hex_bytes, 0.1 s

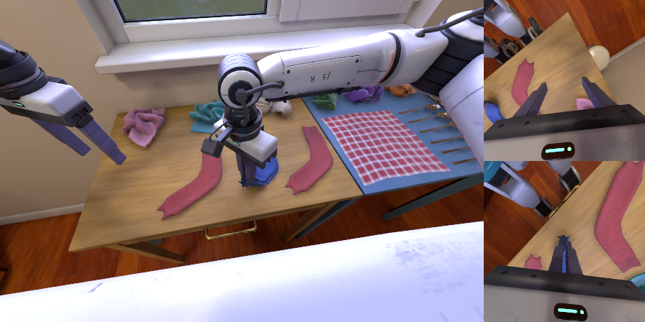R 16 392 217, 8 99 -7, -74 11 66, 7. L -328 308 237, 0 100 0, -97 0 26, 90. Base. Head -8 55. Camera 1276, 0 82 57, 100 0 0

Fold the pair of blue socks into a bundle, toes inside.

7D07FE7F38218BF7EBF4F8008008008008008004BA800800800800800
